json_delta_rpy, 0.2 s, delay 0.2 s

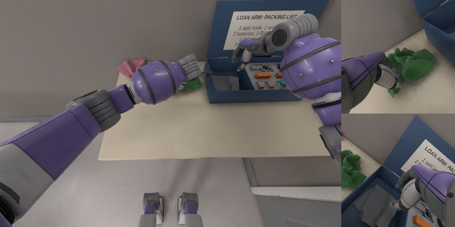R 615 -287 912, 5 1 -100, 99 10 5, 35, tips 15 22 124, 21 72 125, 4 72 125, -13 72 121. L 584 -49 810, 0 0 -100, -98 -19 0, 0, tips 15 -38 126, 21 -52 126, 4 -52 126, -12 -48 122. Base. Head 0 60. Camera 156 0 1286, 50 0 -87, 0 -100 0

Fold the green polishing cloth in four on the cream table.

{"left": {"position": {"x": -7.4, "y": 12.9, "z": 7.9}, "rotation": {"roll": 0.0, "pitch": -0.1, "yaw": -0.7}}}
